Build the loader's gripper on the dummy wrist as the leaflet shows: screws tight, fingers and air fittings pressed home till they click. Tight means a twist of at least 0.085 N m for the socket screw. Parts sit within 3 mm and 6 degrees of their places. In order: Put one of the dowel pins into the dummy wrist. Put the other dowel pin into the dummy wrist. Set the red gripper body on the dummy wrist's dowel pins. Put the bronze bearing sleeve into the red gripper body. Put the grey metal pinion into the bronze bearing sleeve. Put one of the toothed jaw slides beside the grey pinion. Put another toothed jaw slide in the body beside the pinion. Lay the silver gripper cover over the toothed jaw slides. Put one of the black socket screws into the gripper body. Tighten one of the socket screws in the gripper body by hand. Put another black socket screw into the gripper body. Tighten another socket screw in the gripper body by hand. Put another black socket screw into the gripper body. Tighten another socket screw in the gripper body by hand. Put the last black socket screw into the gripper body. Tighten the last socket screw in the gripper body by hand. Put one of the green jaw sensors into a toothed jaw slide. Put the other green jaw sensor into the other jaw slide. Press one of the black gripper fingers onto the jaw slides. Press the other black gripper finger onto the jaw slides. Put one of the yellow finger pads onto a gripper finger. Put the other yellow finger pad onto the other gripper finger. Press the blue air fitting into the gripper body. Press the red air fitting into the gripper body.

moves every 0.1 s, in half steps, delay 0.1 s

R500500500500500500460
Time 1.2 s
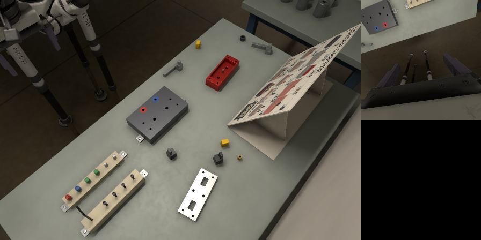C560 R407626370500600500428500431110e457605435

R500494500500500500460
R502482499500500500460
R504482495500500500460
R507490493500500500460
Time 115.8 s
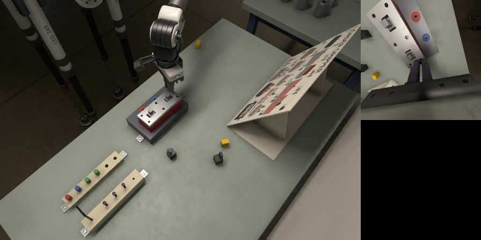C560 R489681387500600500448500586008e509613475

R500510500
R500508500
R501506502
hold
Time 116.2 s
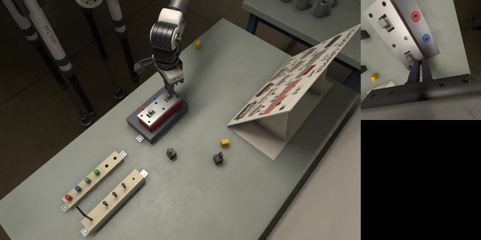C560 R488682387500600500448500586008e509614475

R500500500
hold
hold
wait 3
R501500502500524500500
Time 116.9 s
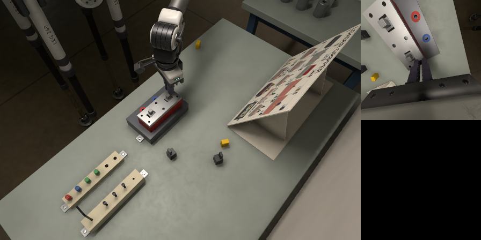C560 R488682387500600500448500586008e509614475

R501500502500552500500
R501500502500582500500
R501500502500602500500
R500500500500612500500
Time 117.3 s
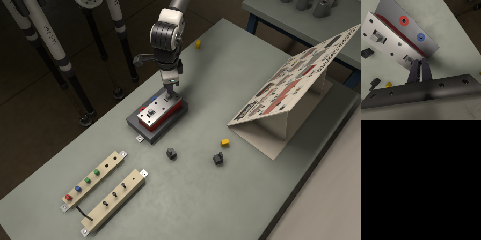C560 R489682387500600500486500599008e509615475

R500500500500616500500e504526500
R500502500500616500500
R501502502501614502500
R501502502500614500500
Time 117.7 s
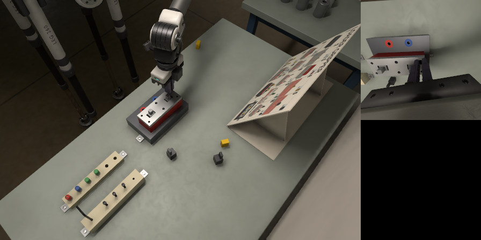C560 R489682387500600500562500579008e510620475

R501502502500614500500
R500502500500616500500e503520501
R500502500501616502500
R501502502501614502500
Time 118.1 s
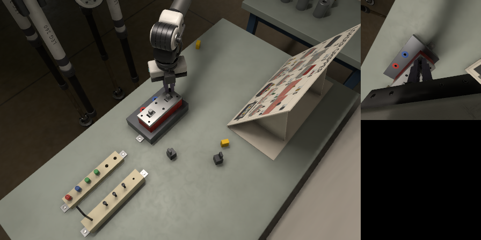C560 R489682387500600500599500511008e510623475

R501502502500614500500
R501502502500614500500
R500502500500616500500e502518499
R500502500500616500500
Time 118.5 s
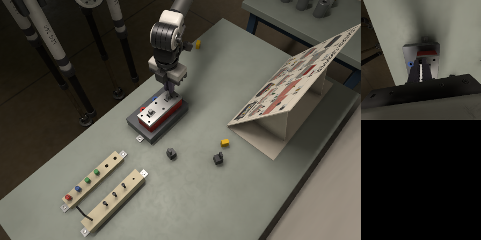C560 R489682387500600500577500437008e510625475

R500502500500616500500
R500502500500614500500
R500502500500614500500
R500502500501614502500e502518499
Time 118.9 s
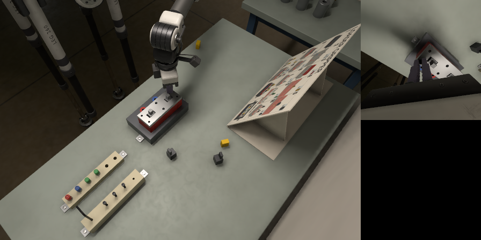C560 R489682387500600500499500400008e511628475

R500502500501616502500
R500502500500616500500
R500502500500616500500
R500502500500614500500
